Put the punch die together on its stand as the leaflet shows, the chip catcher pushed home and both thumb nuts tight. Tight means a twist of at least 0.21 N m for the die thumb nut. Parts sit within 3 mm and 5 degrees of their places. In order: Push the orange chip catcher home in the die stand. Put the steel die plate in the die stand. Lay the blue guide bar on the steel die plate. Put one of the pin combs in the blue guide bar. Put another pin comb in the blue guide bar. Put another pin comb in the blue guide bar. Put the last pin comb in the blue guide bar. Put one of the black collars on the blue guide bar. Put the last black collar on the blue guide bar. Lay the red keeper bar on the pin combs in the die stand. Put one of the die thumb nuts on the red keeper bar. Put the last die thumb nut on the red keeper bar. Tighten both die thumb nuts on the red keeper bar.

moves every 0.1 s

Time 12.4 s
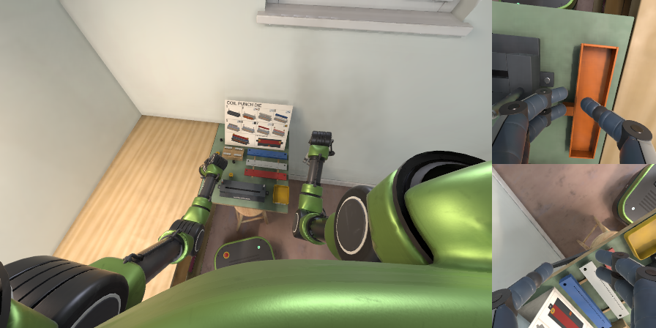C561 R588698367500600500438500421051t500465645i512534647m488534647e555660271 L449730348500600500401500514016t500517645i512484647m488484647e449657262 E488560

hold
L501500499500500500500
hold
hold
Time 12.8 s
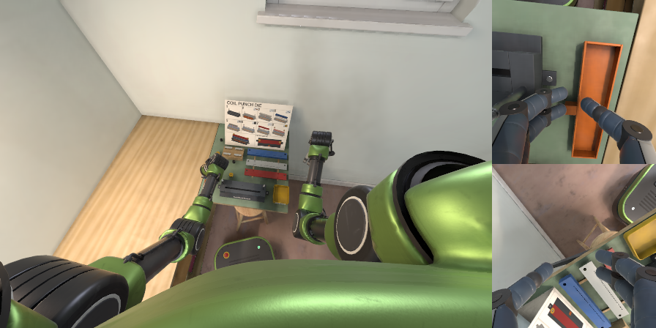C560 R588697367500600500438500421051t500465645i512534647m488534647e556661272 L450731349500600500401500515016t500517645i512484647m488484647e450656263 E488560

L495507499
L492514499
L492519498
L495519498
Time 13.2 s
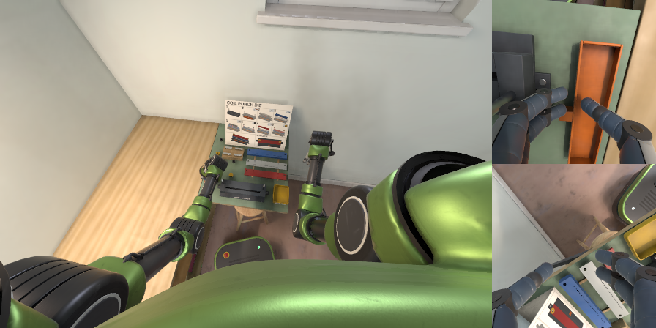C560 R588697367500600500438500421051t500465645i512534647m488534647e556661272 L448735348500600500401500514016t500517645i512484647m488484647e449656264 E488560

L497517499
L499513499
L499508499
hold
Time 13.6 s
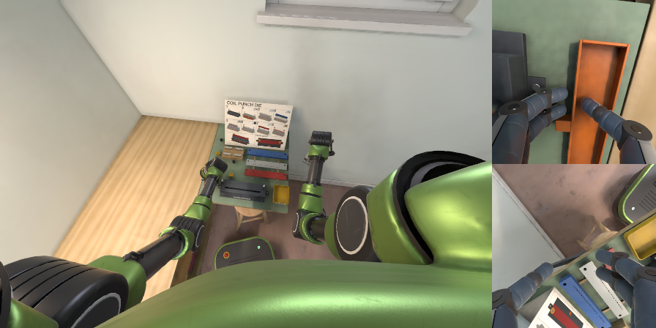C560 R588697367500600500438500421051t500465645i512534647m488534647e556660272 L448739348500600500401500514016t500517645i512484647m488484647e450656265 E488560

L500501499
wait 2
Lt500497501i500505500m500505500
L499500499500499500500t500496500
Lt500495500i500506500m500506500
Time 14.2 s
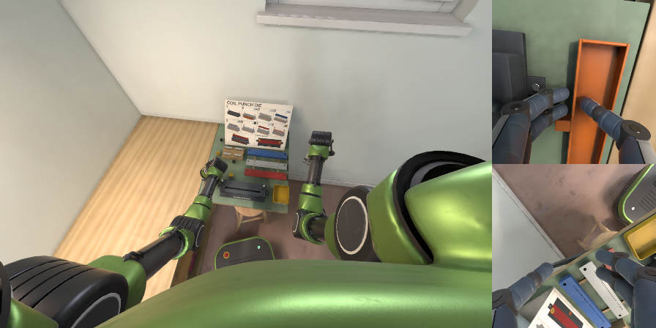C560 R588697367500600500438500421051t500465645i512534647m488534647e556661272 L448739349499600500401499514011t500515646i512487647m488487647e450655266 E488560

L500500498t500495500i500506500m500506500
Lt500495500i500506500m500506500
L500498498t500495500i500506500m500506500
L499489498t500495500i500501499m500501499
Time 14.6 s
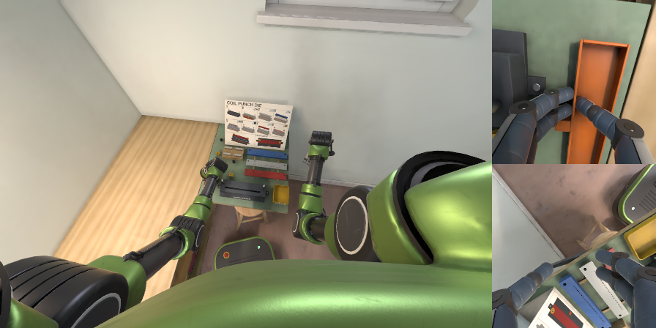C560 R588697367500600500438500421051t500465645i512534647m488534647e556661272 L448739348499600500401499514001t500510646i512492647m488492647e450655265 E488560

L499477499t500495498i500505498m500505498
L499460500t500484491i500513493m500514493
L500447499t500475483i500522488m500522488
L502437497t500473482i500523488m500524487
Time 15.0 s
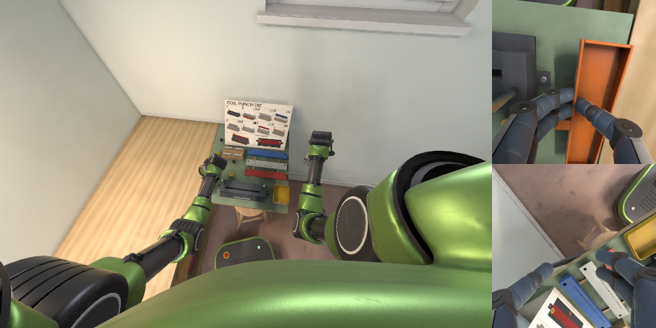C561 R588697367500600500438500421051t500465645i512534647m488534647e556660272 L448729348500600500401500514000t500507645i512493646m488493647e449657262 E488560

L505433494500501500500i500523488
L511441488500503500500t500475484
L517453483499507499500
L520468480498517499500
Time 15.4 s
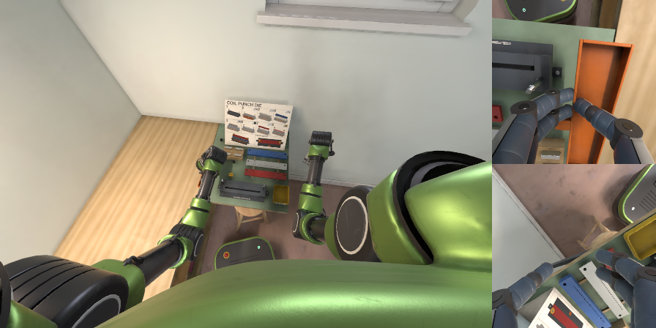C560 R588697367500600500438500421051t500465645i512534647m488534647e556661272 L450710346500600500401500516000t500507644i512493646m488493646e449658258 E488560

L522478480498528498500
L522486478498537498500
L524490477498541498500
L526493475497542498500
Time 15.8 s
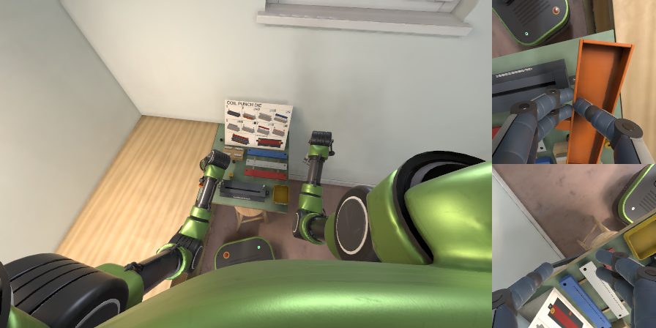C560 R588697367500600500438500421051t500465645i512534647m488534647e556660272 L458704339501600498413502549000t500507644i512493646m488493646e448660250 E488560

L528495474497542498500
L529497472498542498500
L531499472498542498500
L530501472498542498500
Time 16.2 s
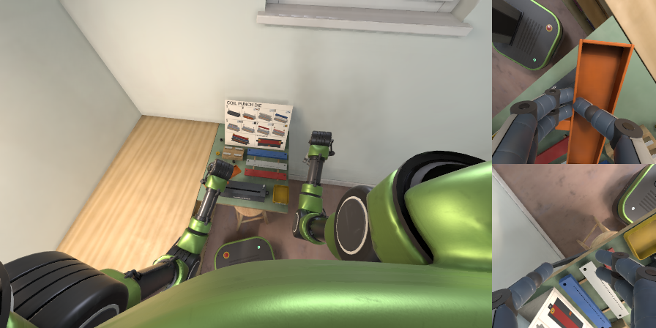C560 R588697367500600500438500421051t500465645i512534647m488534647e556660272 L467703331501600494444506583000t500507644i512493646m488493646e446662240 E488560

L529503473498542497500
L526506475497542497500
L524508477498540497500
L522511479498536498500
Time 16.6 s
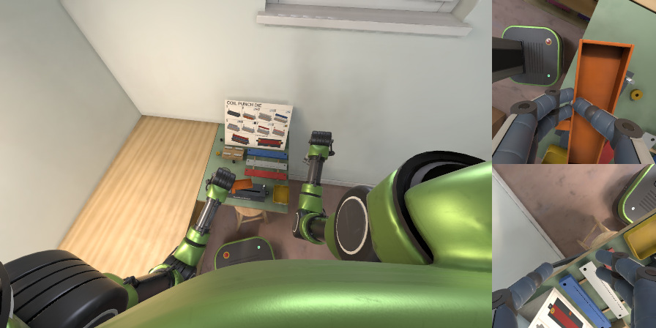C560 R588697367500600500438500421051t500465645i512534647m488534647e556661272 L476705323499600490487509599000t500507644i512493646m488493646e444662233 E488560

L521516480499529498500
L520530481499519498500
L518546483
L512559487
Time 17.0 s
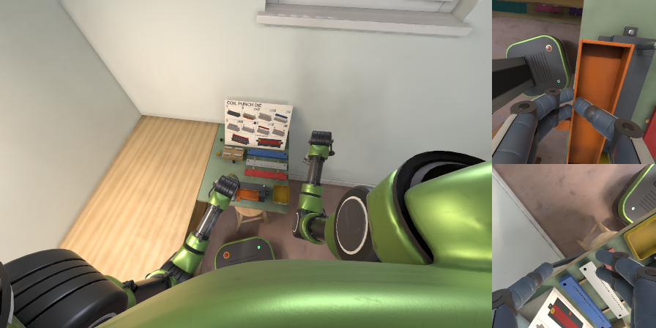C560 R588697368500600500438500421051t500465645i512534647m488534647e556660272 L483713318498599489513511599000t500507644i512493646m488493646e442662229 E488560

L506563492
L502556496
L500543498
L500527498
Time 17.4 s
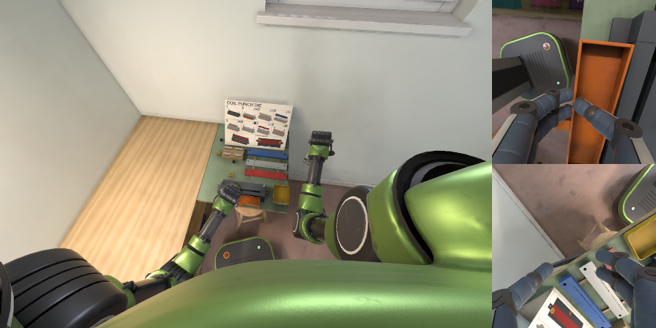C560 R588697368500600500438500421051t500465645i512534647m488534647e556660272 L485732316498599489514511598000t500507644i512493646m488493646e442662229 E488560

hold
hold
hold
hold
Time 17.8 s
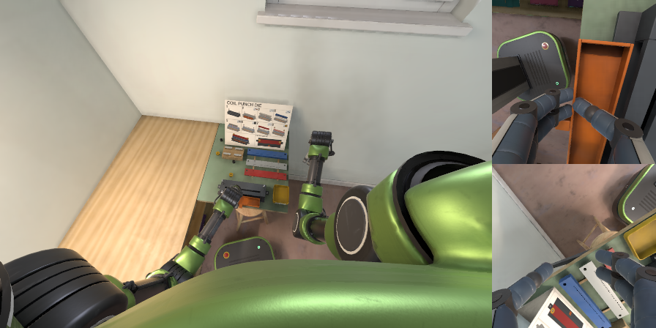C560 R588697368500600500438500421051t500465645i512534647m488534647e556660272 L485735316499599489514511598000t500507644i512493646m488493646e442662230 E488560

Lt500476485i500524487m500524486
hold
hold
L498499500
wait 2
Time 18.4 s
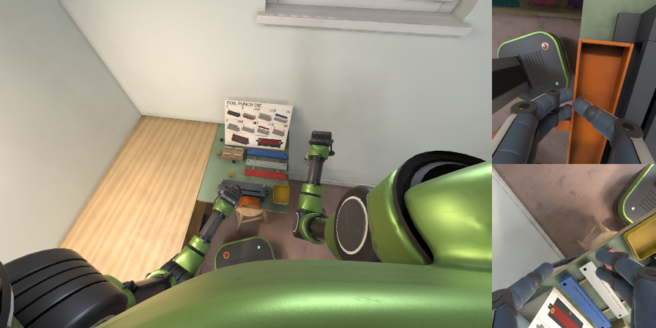C560 R588697368500600500438500421051t500465645i512534647m488534647e556660272 L484735316499599489514511598000t500507644i512493646m488493646e442662230 E488560

hold
hold
L499502502499500499500
L498504505497500497500
L498505508497500496500
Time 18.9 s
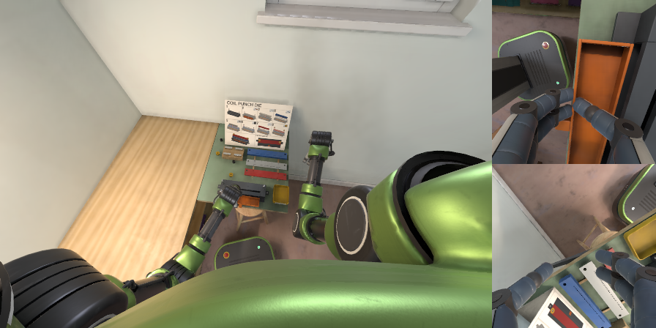C560 R588697368500600500438500421051t500465645i512534647m488534647e556660272 L484736317500599487514512598000t500507644i512493646m488493646e443662230 E488560

L499504510497500497500
L500502510
L500501509
L501500506
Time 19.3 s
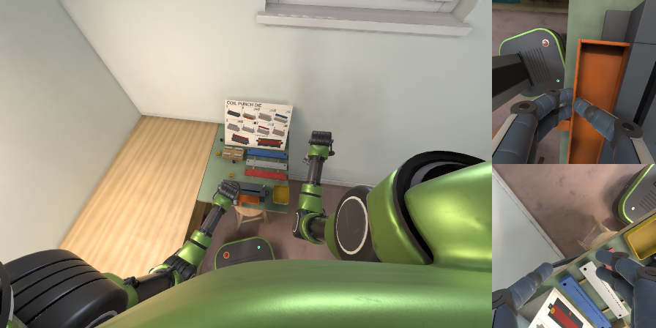C560 R588697367500600500438500421051t500465645i512534647m488534647e556660272 L484737320502599485514514598000t500507644i512493646m488493646e444662234 E488560

hold
hold
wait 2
Lt500488494i500513494m500513494
L499499499t500501500i500501500m500501500
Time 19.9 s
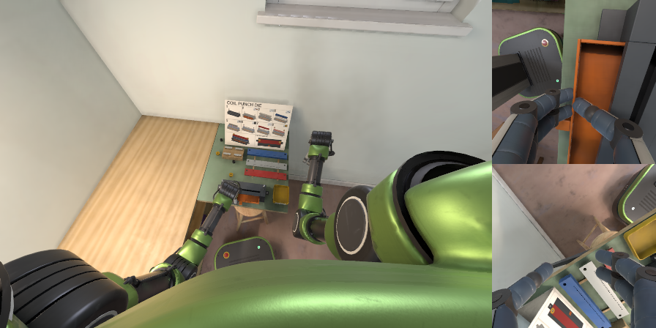C560 R588697367500600500438500421051t500465645i512534647m488534647e556660272 L484737321502599485514514598000t500507644i512493647m488493646e445662235 E488560

L499494499t500501500i500499500m500499500
L499487499t500502500i500497500m500497500
L500483499t500503499i500496499m500496499
L499482499i500496499
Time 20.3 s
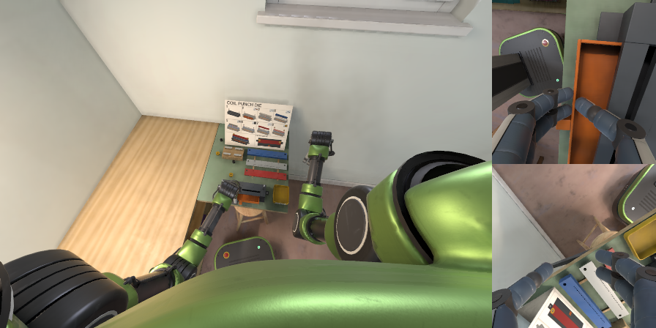C560 R588697367500600500438500421051t500465645i512534647m488534647e556660272 L484734321502599485514514598003t500510644i512490647m488490647e444662234 E488560

L500487499t500502500i500496500m500496500
Lt500502501
Lt500502501
Lt500502501
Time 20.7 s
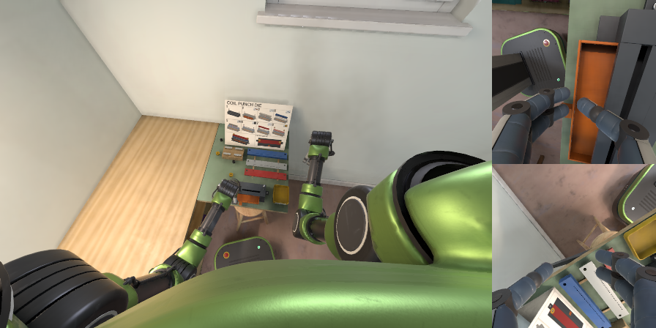C560 R588697367500600500438500421051t500465645i512534647m488534647e556660272 L484731321502599485514514598009t500513644i512487647m488487646e444662234 E488560

Lt500502501m500499500
hold
L500499498502500499500t500505501i500495500m500495500
L502499495511500499500t500513500i500487500m500487500
L505498491521500498500t500514500i500486500m500486500
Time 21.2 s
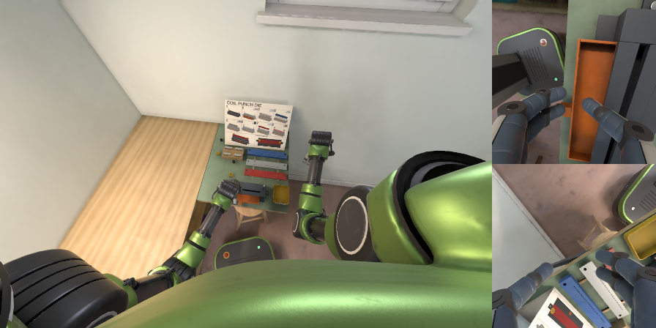C560 R588698367500600500438500421051t500465645i512534647m488534647e556660272 L485731320503600491514509599025t500521645i512480647m488480646e444662232 E488560

L508496487529499498500
L509495485532499497500
L510495485533499497500
L511496486533500497500
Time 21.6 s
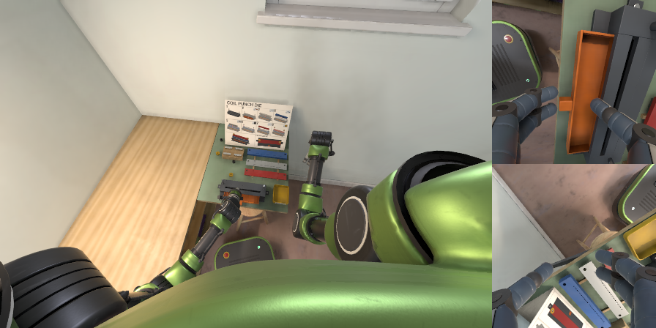C560 R588697368500600500438500421051t500465645i512534647m488534647e556661272 L487730318504597525512475596040t500529645i512472647m488472646e435661220 E488560

L510498487532501497500
L510501489532501497500
L509506492525502497500
L509512496516502497500
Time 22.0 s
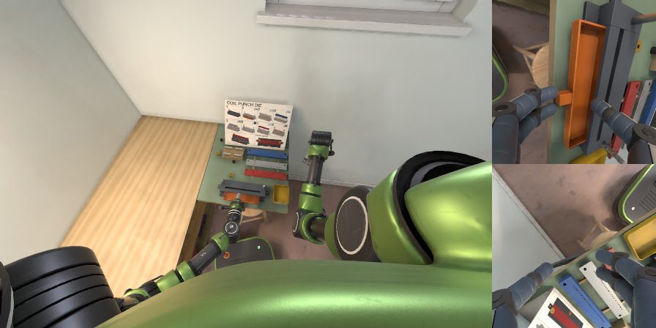C560 R588697368500600500438500421051t500465645i512534647m488534647e556660272 L490731315507584553512446584040t500529645i512472647m488472646e427660216 E488560

L507514504508501498500
L505511511
L504506517
L503502519
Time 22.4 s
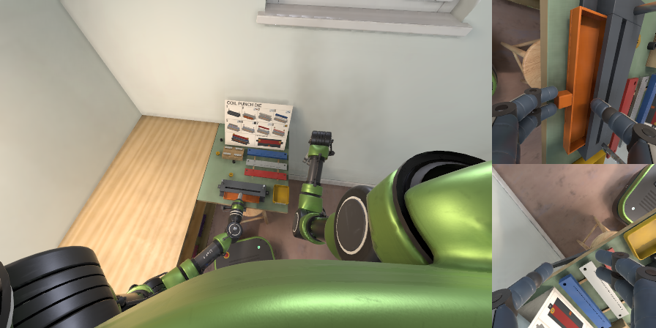C560 R588697368500600500438500421051t500465645i512534647m488534647e556660272 L492734319508582557512443581040t500529645i512472647m488472646e429661218 E488560

L502501519
L502499518
L502500517
L502499516
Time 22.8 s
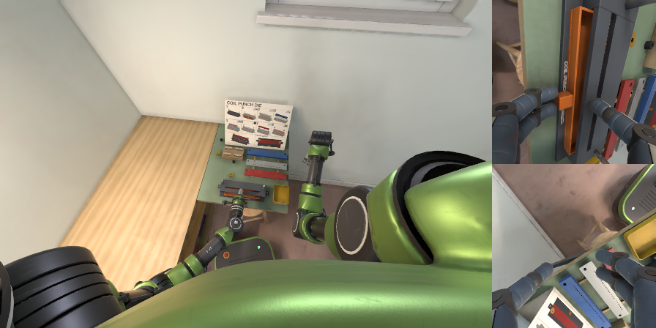C560 R588697368500600500438500421051t500465645i512534647m488534647e556660272 L493734325508582557512443581040t500529645i512472647m488472646e433661221 E488560

L501499512
L500499507
hold
hold
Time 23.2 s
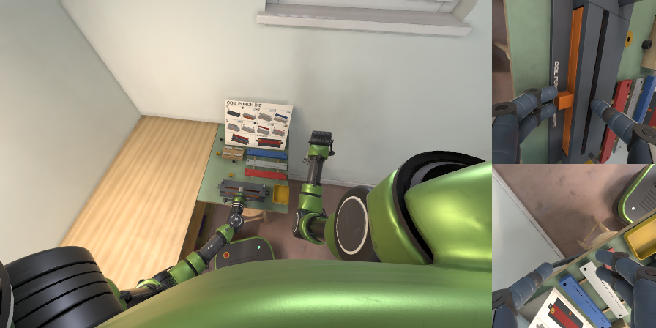C560 R588697368500600500438500421051t500465645i512534647m488534647e556660272 L493734327508582557511443581040t500529645i512472647m488471646e435662222 E488560

hold
hold
R489505501500497500500 L499499495
R477512504500494500500 L499496492
R461521508500490500500 L499486492
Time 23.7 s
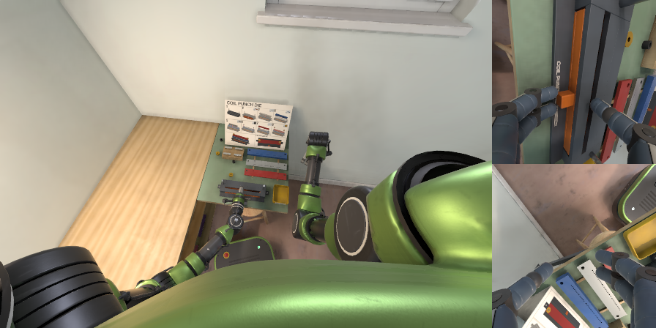C560 R584700369500600500441500419051t500465645i512534647m488534647e555661272 L493734326508582557511443581040t500529645i512472647m488471646e435662222 E488560

R450527510500487500500 L499475495
R443531512500485500500 L499464498
R441533513501484500500 L499459501500498498500
R440533513501484500500 L500462509498491487500
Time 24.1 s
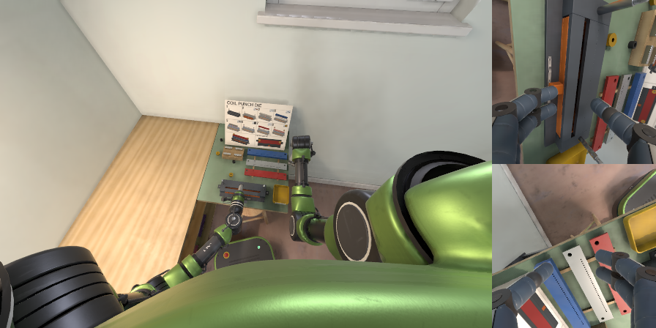C560 R567710373501600499455500411051t500465645i512534647m488534647e553661271 L493723326508582557510442581040t500529645i512472647m488471646e432661219 E488560

R440534513501484501500 L501468517495483474500
R440534513500484501500 L500474526494475462500
R441534513500484501500 L499476532493470454500
R441533513501484501500 L496475538495467450500
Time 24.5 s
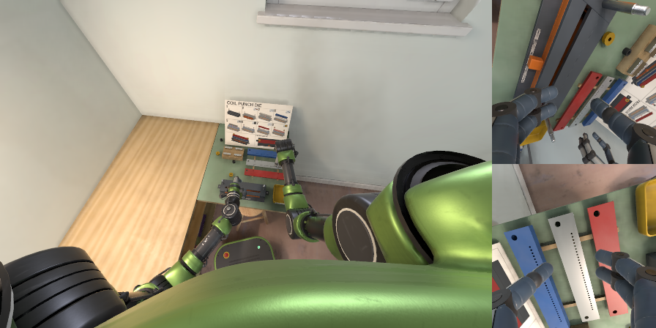C560 R548721377501600499472499404052t500465645i512534647m488534647e550660274 L494715334527579556466453582040t500529645i512472647m488471646e434661220 E488560

R444531512501485501500 L492473541496465449500
R455528509501488501500 L487470544497464449500
R468523506501491501500 L482466545499464449500
R482516502 L475464546501463449500
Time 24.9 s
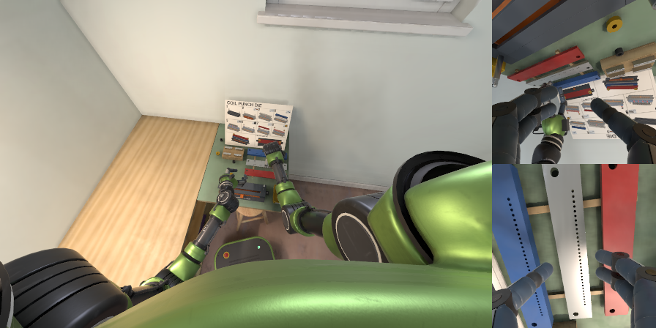C560 R534730380500600500484500401052t500465645i512534647m488534647e547659279 L490705348543560567421490560040t500529645i512472647m488471646e439662224 E488560

L469462546502463450500
L462462546503462450500
R500500499500500500500 L456462544504462451500
L450464541505462453500
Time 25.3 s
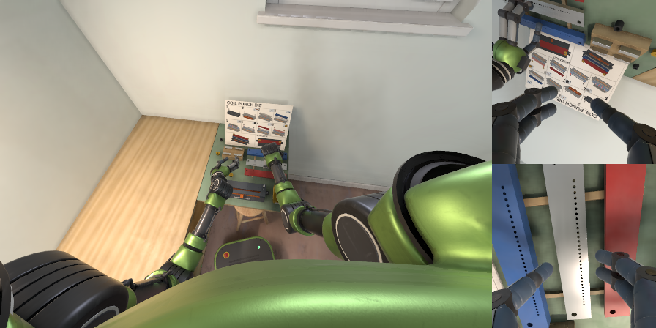C560 R533731381500600500486500401052t500465645i512534647m488534647e546659280 L478692364537535586410537524040t500529645i512472647m488471646e443662230 E488560

L445466537506462454500
L440468532507463455500
L437471528507463456500
L434473523507462457500
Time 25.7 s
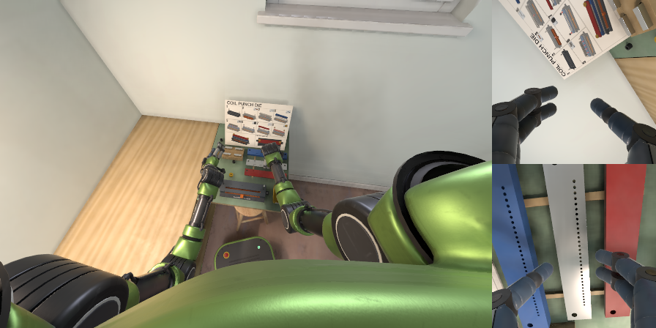C560 R533731381500600500485500401052t500465645i512534647m488534647e546659280 L459682375511515598436576496040t500529645i512472647m488471646e444662235 E488560

L432476519508462458500
L430479514508461458500
L428483510508460458500
L427486505508459457500
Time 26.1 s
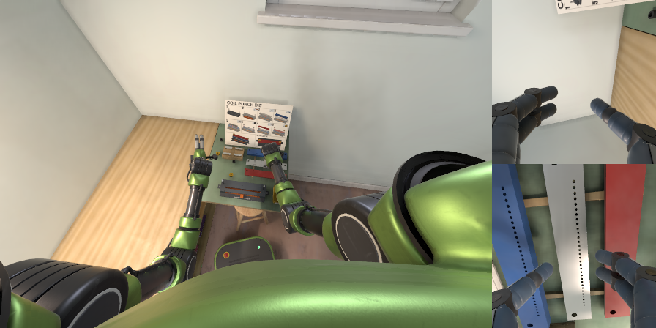C560 R533731380500600500485500401052t500465645i512534647m488534647e546659279 L436676380474510596482597485040t500529645i512472647m488471646e444662242 E488560

L427489500509458457500
L428492494509457457500
L430495489508457456500
L434498484508456456500
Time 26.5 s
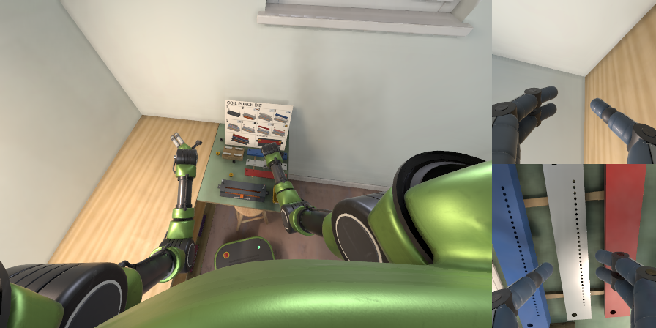C560 R533731380500600500485500401052t500465645i512534647m488534647e546659279 L412674378441523577534594498040t500529645i512472647m488471646e443661249 E488560

L438500480507456456500
L445501477507455456500
L451501474506455456500
L458500472505455456500
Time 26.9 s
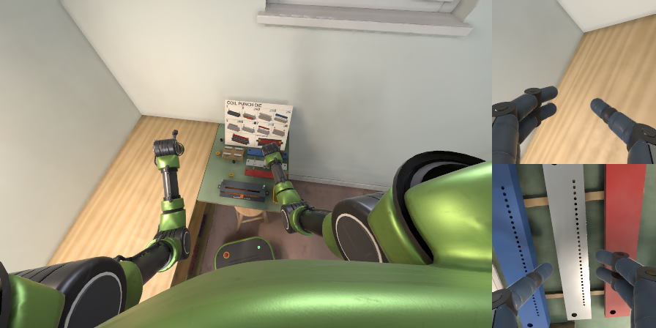C560 R533731380500600500485500401052t500465645i512534647m488534647e546659279 L394675370428552546568567530040t500529645i512472647m488471646e439659256 E488560

L464499471505456456500
L471496470504456455500
L477493469503456455500
L483486469501456454500
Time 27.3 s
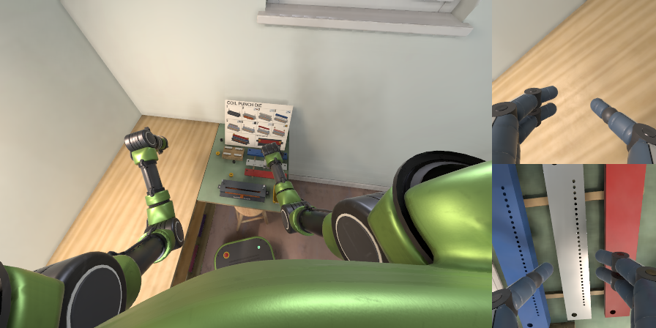C561 R533731380500600500485500401052t500465645i512534647m488534647e546659279 L385675360446583517568530567040t500529645i512472647m488471646e432656263 E488560

L488482469500457454500
L492478471499458454500
L495479473498462456500
L497493480498472468500
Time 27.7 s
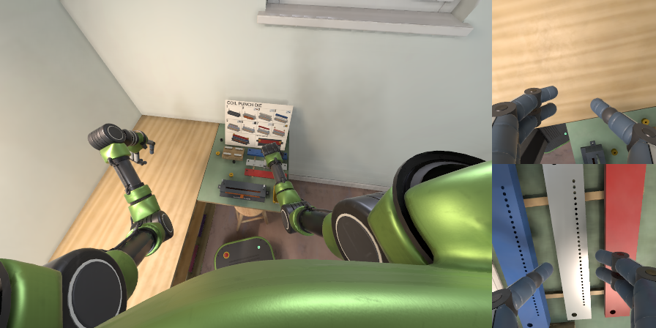C561 R533731380500600500485500401052t500465645i512534647m488534647e547659279 L383669351489599502540503592040t500529645i512472647m488471646e423653267 E488560

L499508486498484481500
L501514493499493492500
hold
hold
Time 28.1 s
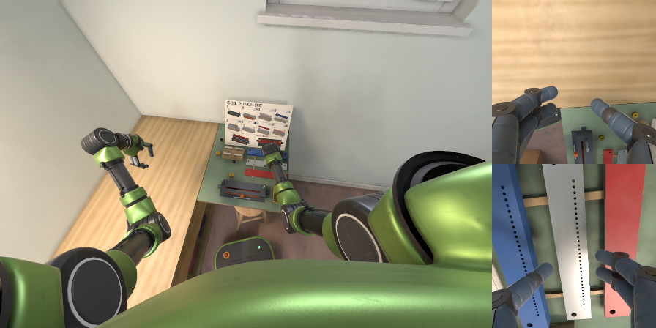C560 R533731380500600500485500401052t500465645i512534647m488534647e547659279 L383672349500600500531500595040t500529645i512472647m488471646e421653266 E488560

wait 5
L501499498
hold
hold
L501499499
hold
hold
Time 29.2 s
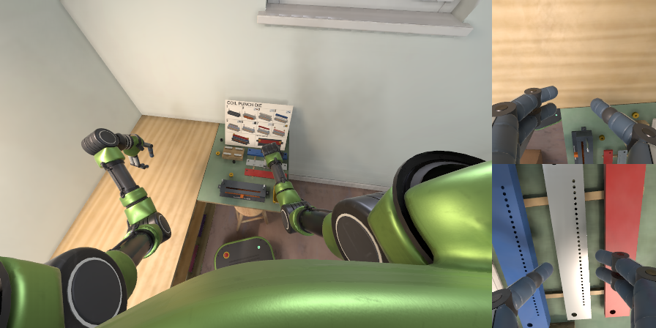C560 R533731380500600500485500401052t500465645i512534647m488534647e547659279 L383673349500600500531500595040t500529645i512472647m488471646e421653265 E488560

R501507499
R502514499
R502519499
R501519500
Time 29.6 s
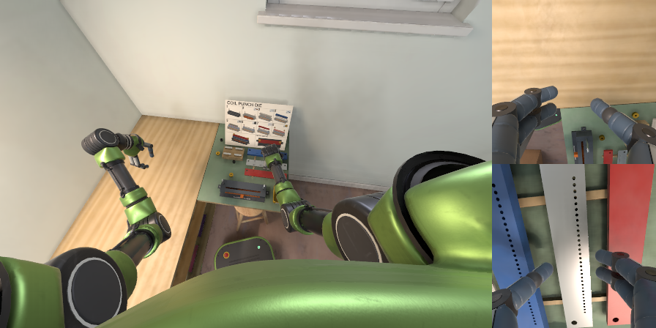C560 R534735380500600500485500401052t500465645i512534647m488534647e547658280 L383673349500600500531500595040t500529645i512472647m488471646e421653266 E488560

R501516499
R501513499
hold
hold
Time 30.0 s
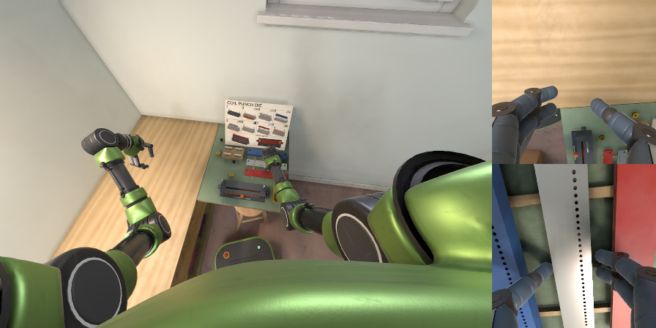C561 R534739380500600500485500401051t500465645i512534647m488534647e546658281 L383673349500600500531500595040t500529645i512472647m488471646e421653265 E488560

R500501499
hold
L501499499
hold
Rt500504500i500495500m500495500
R500500499500499500500t500512500i500488500m500488500
Rt500512500i500488500m500488500
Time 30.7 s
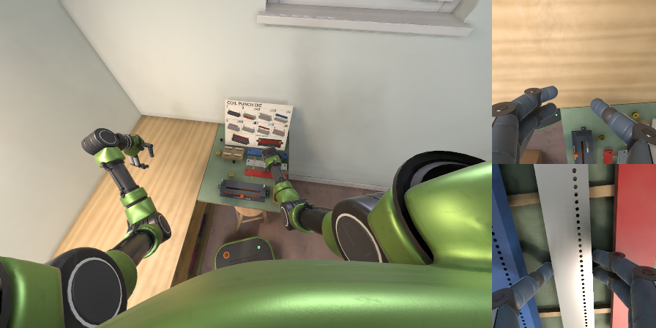C561 R533740380500600500486500401042t500469646i512528647m488528647e546658282 L384673349500600500531500595040t500529645i512472647m488471646e421653265 E488560

Rt500503499i500499499m500499499
Rt500513496i500492497m500492497
Rt500525490i500483494m500483494
Rt500530488i500478493m500478493
hold
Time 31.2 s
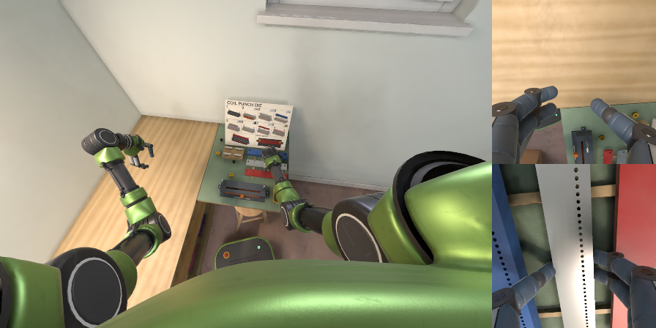C561 R533740380500600500486500401040t500471645i512528646m488528646e546658281 L384673348500600500531500595040t500529645i512472647m488471646e421653265 E488560

R501497499t500530488i500475492m500475492
R501488499
R499477497
R490468489
